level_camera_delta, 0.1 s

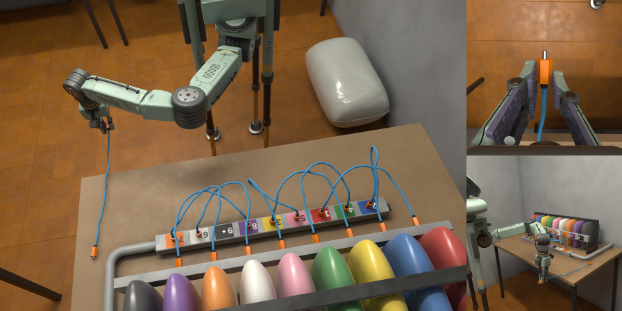R -513 1018 782, -2 100 9, 99 0 17, 17. Base. Camera 1078, -5 85 53, 100 5 0

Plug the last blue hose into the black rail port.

R536497539501500500483 B500500500
